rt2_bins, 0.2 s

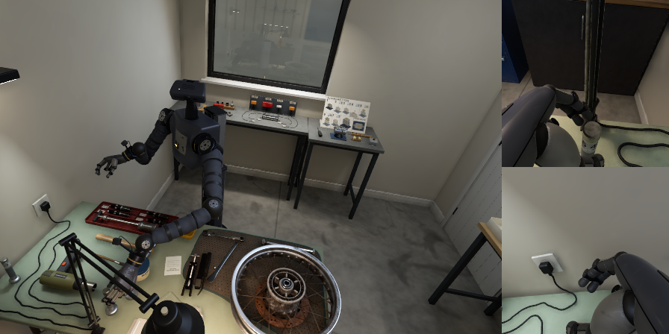R 518 -100 254, 71 41 -57, 50 -87 0, 47, tips 15 16 124, 24 77 125, 6 78 125, -10 40 66, -21 39 60. L 707 496 123, 57 -30 -77, -47 -88 0, 47, tips 15 -16 124, 24 -77 125, 6 -78 126, -10 -40 66, -21 -40 59. Base. Camera 786 1260 1157, -59 -60 -54, -75 65 11

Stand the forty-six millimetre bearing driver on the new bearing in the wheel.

0 128 128 128 128 128 128 130 128 128 128 128 128 128 128 128 128 128 128 128 128 128 128 128 128 128 128 128 128 131 128 128 128 128 128 128 128 128 128 128 128 128 128 128 128 128 128 128
